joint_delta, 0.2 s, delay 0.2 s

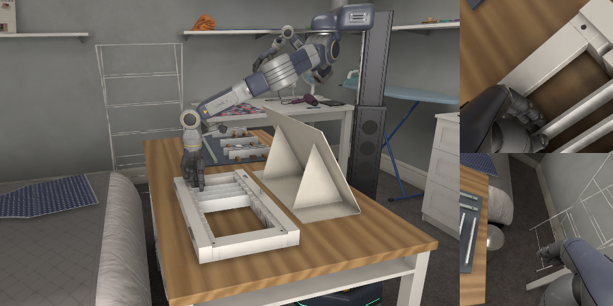R joints 84 64 -49 116 68 -100 12, 398 -380 328, 0 0 -100, 100 0 0, 96, tips 15 -12 123, 21 106 124, 4 106 125, -13 107 122, -28 104 102. L joints 65 78 -113 50 98 -63 -73, 429 544 33, -30 49 -82, -43 70 57, 2, tips 15 -39 125, 24 -56 126, 7 -55 126, -10 -43 56, -22 -42 51. Torso joints 638. Base. Camera 32 1495 490, 28 -91 -31, -96 -29 -2

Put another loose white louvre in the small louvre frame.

R500500500499500500500500 L498500499499499500502508t500505500i500495500m500495500r500500500l500500500 B500500500
